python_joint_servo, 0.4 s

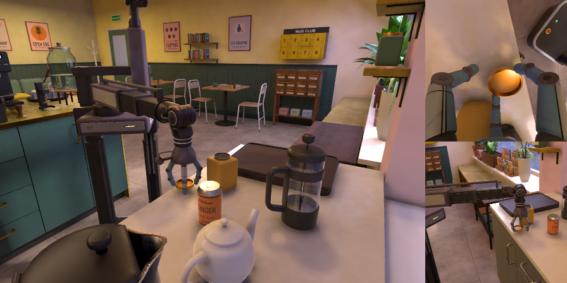R joints -34 131 131 0 -90 -146, 628 395 31, -1 0 -100, -100 0 1, 72, tips 0 -43 147, 39 21 147, -39 22 147. Torso joints 743. Camera 1428 404 464, -94 11 -33, 12 99 -1
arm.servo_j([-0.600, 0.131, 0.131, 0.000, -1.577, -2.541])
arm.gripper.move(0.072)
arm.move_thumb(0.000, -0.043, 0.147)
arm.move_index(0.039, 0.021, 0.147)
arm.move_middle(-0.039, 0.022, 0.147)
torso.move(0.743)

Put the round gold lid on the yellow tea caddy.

arm.servo_j([-0.578, 0.124, 0.124, -0.102, -1.425, -2.555])
arm.gripper.move(0.057)
arm.move_index(0.026, 0.019, 0.145)
arm.move_middle(-0.026, 0.020, 0.145)
